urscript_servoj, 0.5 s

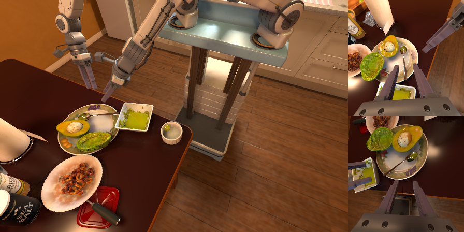R joints 46 49 99 45 39 103, 681 -448 114, 35 28 -89, -6 -94 -32, 40. L joints -47 57 80 70 8 100, 712 -331 142, 33 -56 -76, -86 -50 -1, 40. Torso joints 879. Camera 1001 118 626, -52 -25 -81, -43 90 -1
servoj([0.8114, 0.8559, 1.7205, 0.7923, 0.6850, 1.7992]) # right
rq_move(128) # right
servoj([-0.8229, 0.9973, 1.4009, 1.2247, 0.1481, 1.7470]) # left
rq_move(129) # left
set_torso([0.879])

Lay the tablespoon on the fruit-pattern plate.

servoj([0.8112, 0.8554, 1.7213, 0.7931, 0.6840, 1.7986]) # right
servoj([-0.8221, 0.9322, 1.4752, 1.2586, 0.1471, 1.7112]) # left
